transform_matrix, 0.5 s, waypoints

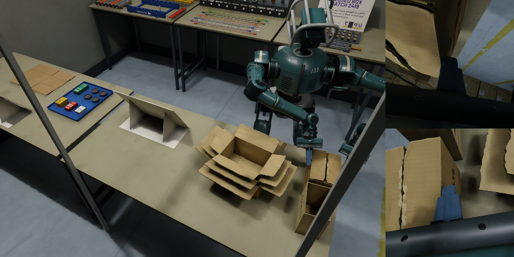R 512 62 147, 68 10 -73, -3 -99 -16, 0. L 541 209 150, 59 -33 -73, 32 93 -16, 0. Base. Camera 1412 -269 1170, -70 -18 -69, -21 98 -4
right matrix: 0.737 -0.033 0.675 0.512 -0.133 -0.986 0.097 0.062 0.663 -0.161 -0.731 0.147; gripper: 0.000
left matrix: -0.740 0.315 0.594 0.541 0.133 0.935 -0.330 0.209 -0.659 -0.165 -0.734 0.150; gripper: 0.000
base: 0.000 0.000 0.000

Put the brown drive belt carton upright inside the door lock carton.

right matrix: 0.738 -0.021 0.675 0.512 -0.131 -0.985 0.112 0.071 0.662 -0.171 -0.729 0.171
left matrix: -0.740 0.331 0.585 0.538 0.138 0.927 -0.349 0.199 -0.658 -0.177 -0.732 0.173
